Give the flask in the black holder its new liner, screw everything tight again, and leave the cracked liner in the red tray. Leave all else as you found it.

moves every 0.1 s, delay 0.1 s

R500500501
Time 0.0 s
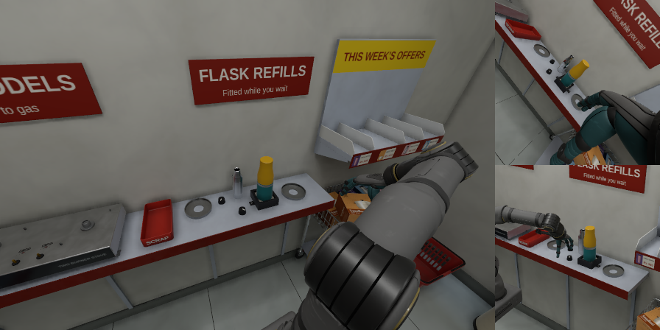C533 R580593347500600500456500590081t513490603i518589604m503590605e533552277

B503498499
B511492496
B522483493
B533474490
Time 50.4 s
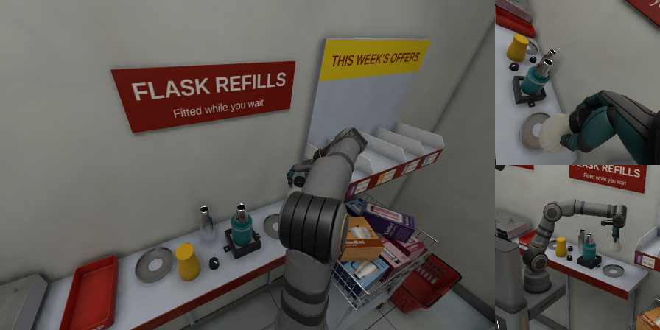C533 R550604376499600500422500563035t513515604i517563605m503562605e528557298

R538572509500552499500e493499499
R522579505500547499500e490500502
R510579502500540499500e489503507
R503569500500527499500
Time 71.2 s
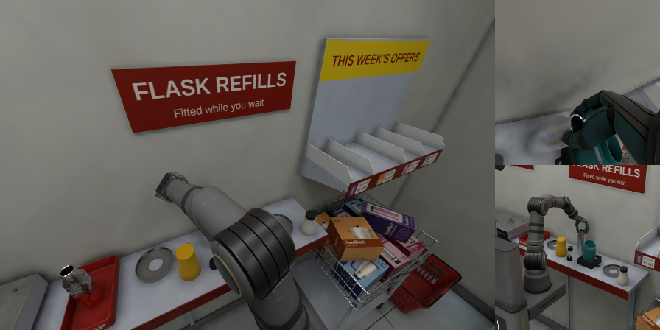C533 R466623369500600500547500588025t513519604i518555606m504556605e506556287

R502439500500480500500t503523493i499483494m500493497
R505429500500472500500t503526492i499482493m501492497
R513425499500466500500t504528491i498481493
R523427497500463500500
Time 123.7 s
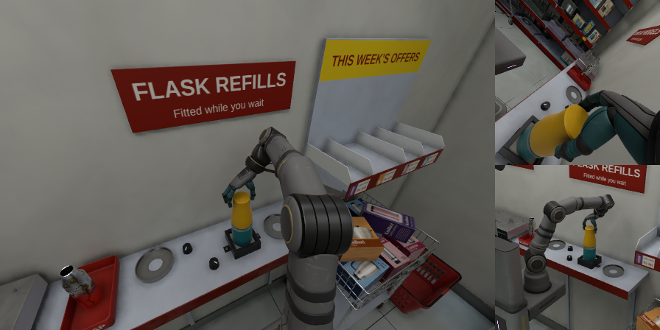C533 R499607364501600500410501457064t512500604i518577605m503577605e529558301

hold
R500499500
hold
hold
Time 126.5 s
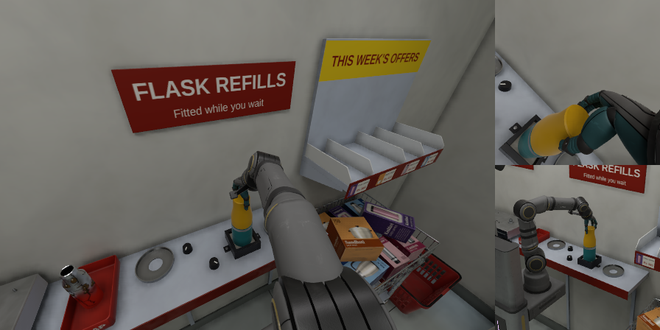C533 R499608364500600499465501594048t512509605i519570605m504569605e520552264

R499502502501578499500e451511508
R500502502500573499500
R500502502500564499500
R500502501500545499500
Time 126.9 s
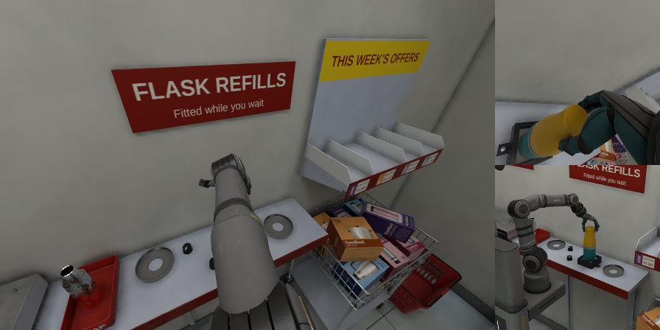C533 R499608364499600500543501590048t511509605i519570605m504569605e506555263

Rt508531493
hold
hold
Rt512531492i497480496
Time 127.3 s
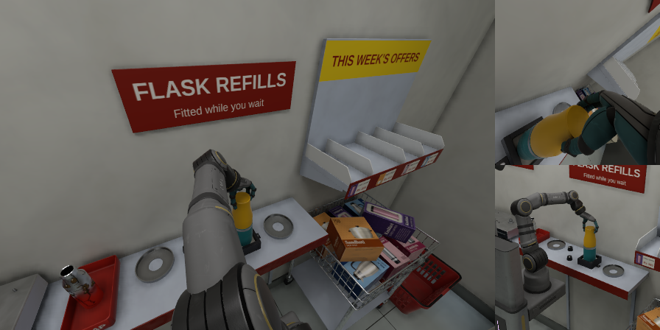C533 R499608365500600501574500568048t508509604i520569605m504570605e500557268

hold
Rt513532492m499487497e494503500
Re483509498
Rt514533492i497479496e471516496
Re463522496
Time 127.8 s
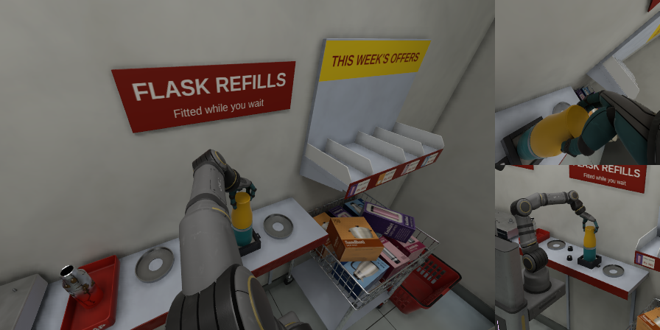C533 R499608365500600501574500567048t508509604i520569605m504569605e498558268

Rt515533491e459527497
Re458530499
Rt511524496i498485498m499491499e461531501
Rt503507500i499496500m500497500
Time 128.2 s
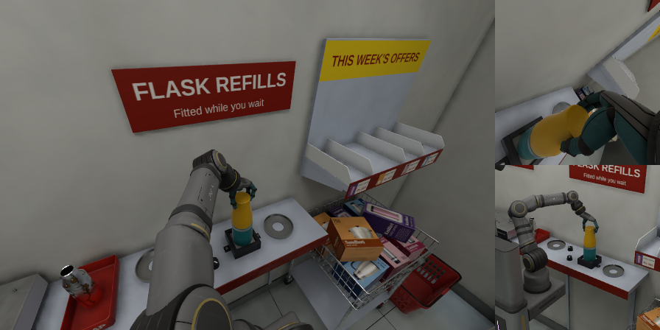C533 R499608364500600501574500567048t509509604i520569605m504569605e487564266

Rt500499500i500501500m500501500
Rt500499500i500501500m500501500
Rt501498500i500502500m500502500
Rt501498500i500502500m500502500
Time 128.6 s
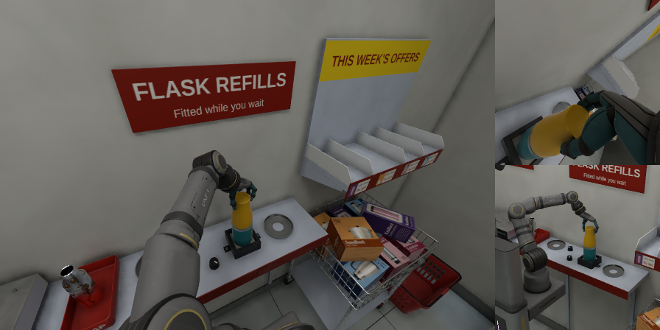C533 R499608364500600500575500567052t508507604i520571605m504571605e481570267

R500499501t501493500i499506500m500506500
Rt502490500i498511500m500511500
Rt503487500i498512500m500515500
Rt503488499i498509500m500513500
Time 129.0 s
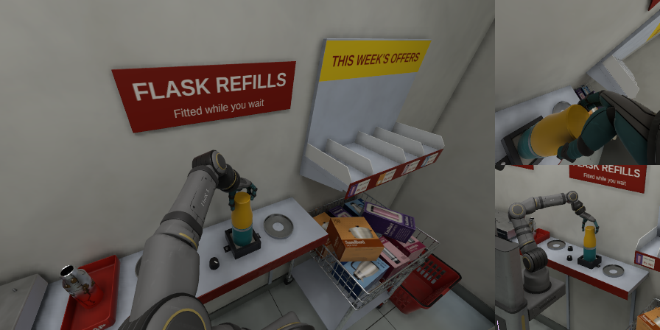C533 R499608364500600500575500567068t510499604i519580606m504579605e481570267

Ri499506499
hold
Rt501499500
hold
hold
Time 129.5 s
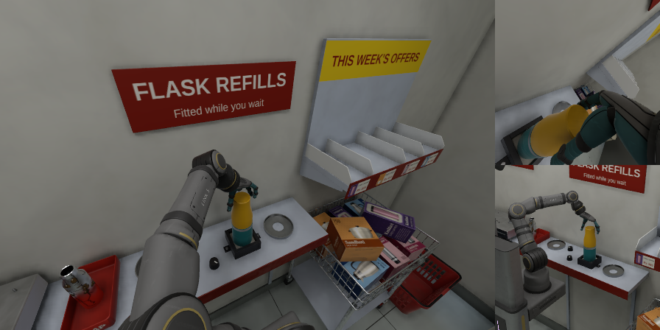C533 R499608364500600500575500567081t513489603i518589604m504590605e481570267

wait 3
R501497501
R501485500
R502470498500499500500
R507453487500494500500
R513445474500489500500e519488476
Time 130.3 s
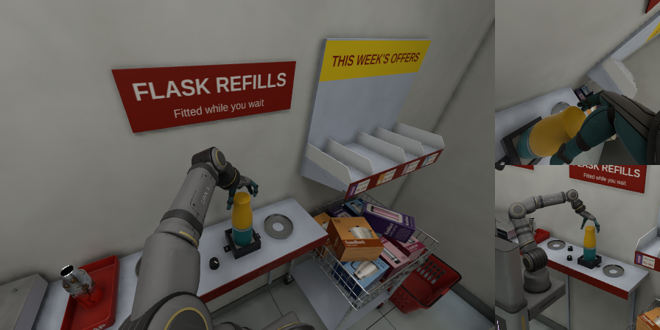C533 R499605364500600500575500567081t513489603i518589604m504590605e481569267

R523449455500484500500e522491456
R529461443500482500500e521499445
R529475442499483500500e518504445
R525485451499486500500e510510456
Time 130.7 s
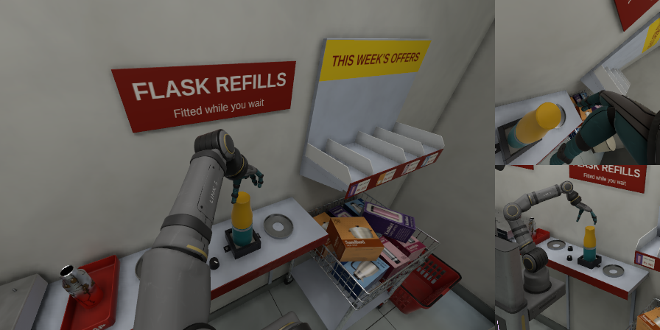C533 R504589354500600501565500576081t513489603i518589604m504590605e487566257

R516492468
R509497484
hold
hold
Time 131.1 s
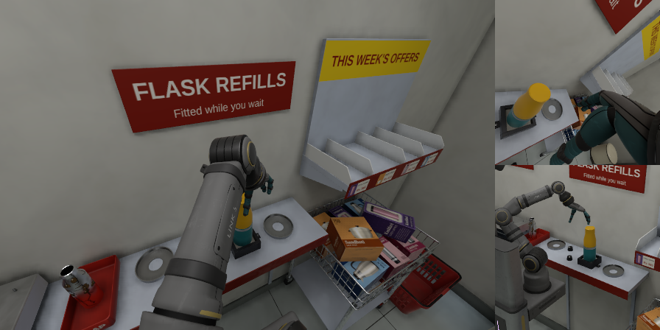C533 R510585341500600500555500583081t513489603i518589604m504590605e490569246

hold
hold
hold
hold
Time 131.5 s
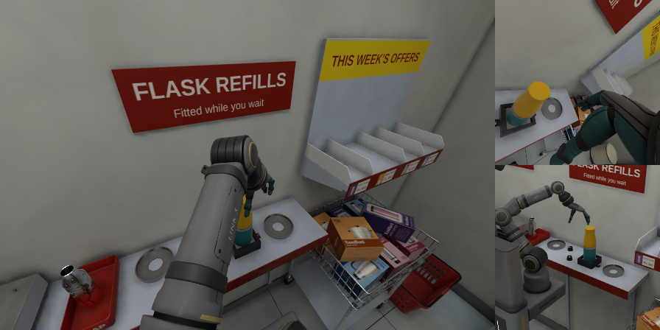C533 R510585341500600500555500583081t513489603i518589604m504590605e490569246

hold
hold
hold
hold
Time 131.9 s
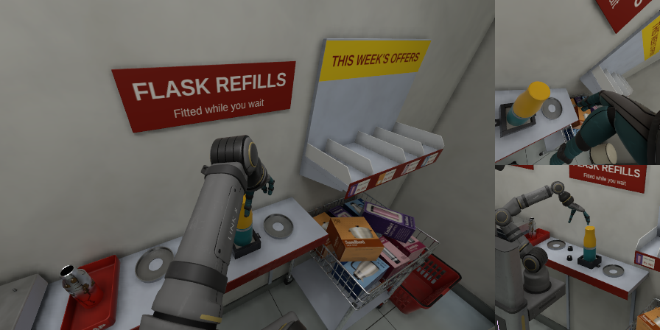C533 R510586341500600500555500583081t513489603i518589604m504590605e490569246

done
